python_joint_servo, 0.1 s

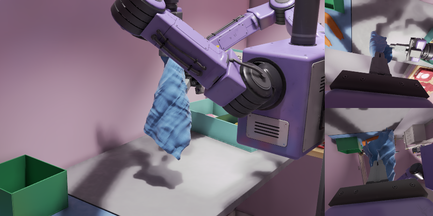R joints 125 32 47 111 29 -46 -94, 404 47 259, -26 86 -43, -96 -29 0, 2. L joints 137 39 77 105 -10 -120 -69, 403 117 399, 0 0 -100, 9 -100 0, 2. Torso joints 757. Base. Camera -424 1126 625, 61 -74 -29, -77 -64 2
right.servo_j([2.189, 0.556, 0.812, 1.936, 0.512, -0.811, -1.642])
right.gripper.move(0.002)
left.servo_j([2.395, 0.679, 1.336, 1.837, -0.170, -2.097, -1.211])
left.gripper.move(0.002)
torso.move(0.757)
base.move(0.000, 0.000, 0.000)

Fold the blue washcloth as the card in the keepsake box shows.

right.servo_j([2.210, 0.563, 0.799, 1.952, 0.504, -0.793, -1.636])
right.gripper.move(0.000)
left.servo_j([2.447, 0.670, 1.279, 1.842, -0.162, -2.056, -1.064])
left.gripper.move(0.000)
